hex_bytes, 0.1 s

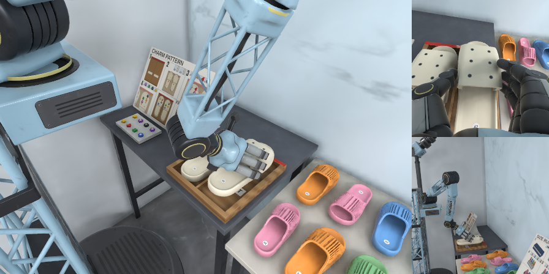R 127 503 561, 59 65 48, 68 -9 -72, 93, tips 0 -61 176, 30 43 178, 0 55 178, -30 54 178. Camera 1399, 1 61 80, 100 -1 0

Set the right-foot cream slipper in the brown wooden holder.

7DB7F38297F78097FB7C3800800800800800800800800800800800800
